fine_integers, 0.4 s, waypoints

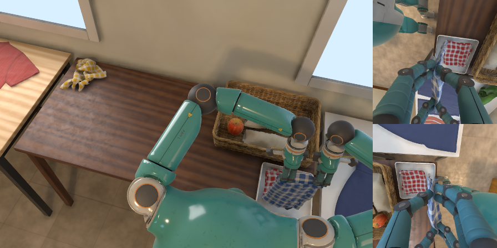R 295 -280 1066, -13 -8 -99, -99 -7 13, 0, tips 0 -11 146, 12 6 147, -12 4 147. L 284 -171 1059, -12 -7 -99, 99 6 -13, 0, tips 0 9 146, 12 -6 147, -12 -6 147. Base. Camera -289 40 2050, 56 14 -81, 26 -96 2
29516,-28035,106594,21995,-20308,-573,0,0,-1089,14611,1151,597,14687,-1152,445,14736,28426,-17093,105926,-21202,-22558,2122,0,0,893,14616,1151,-623,14745,-1152,-636,14749,0,0,0

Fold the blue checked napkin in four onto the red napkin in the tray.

30009,-27980,104469,22238,-20285,-429,31,0,-212,14235,1151,-7,14422,-1152,-213,14482,28781,-17055,103790,-21121,-22765,2000,0,0,27,14260,1152,67,14460,-1152,107,14455,23,22,-1
